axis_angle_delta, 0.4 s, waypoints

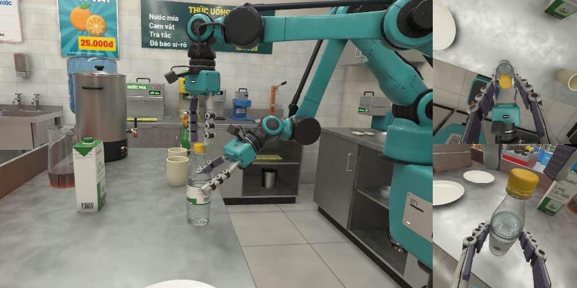R 705 -105 990, 79 31 -53, 37 -93 0, 61. L 712 -101 1117, 0 0 -100, 54 -84 0, 50. Camera 768 596 1246, -14 -97 -21, -99 13 4

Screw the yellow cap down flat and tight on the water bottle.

right position: 1.1 -0.9 1.0; rotation: 0.10 -0.63 -0.77 0.7; gripper: 5.2
left position: -3.7 2.8 5.2; rotation: -0.36 -0.93 0.10 10.3
